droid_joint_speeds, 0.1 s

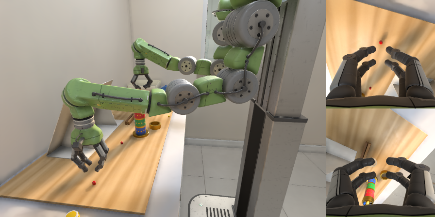R joints 10 2 80 33 68 -157 -150, 545 -277 1000, 0 0 -100, -88 -47 0, 22, tips 18 -19 130, 18 19 130, -18 19 130, -18 -19 131. L joints 15 7 61 33 136 126 -47, 561 322 878, -1 -1 -100, 98 20 -1, 22, tips 18 19 147, 18 -19 147, -18 -19 147, -18 19 147. Torso joints 719. Base. Camera 238 777 1260, 15 -93 -34, -99 -16 -2

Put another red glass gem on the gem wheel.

[0.00, 0.00, 0.00, 0.00, 0.00, 0.00, 0.00, 0.82, 0.000, 0.000, 0.000, 0.000, 0.000, 0.000, 0.000, 0.000, 0.000, 0.000, 0.000, 0.000, -0.02, 0.00, -0.01, 0.00, -0.02, -0.01, 0.03, 0.83, 0.000, 0.000, 0.000, 0.000, 0.000, 0.000, 0.000, 0.000, 0.000, 0.000, 0.000, 0.000, 0.000, 0.000, 0.000, 0.00]
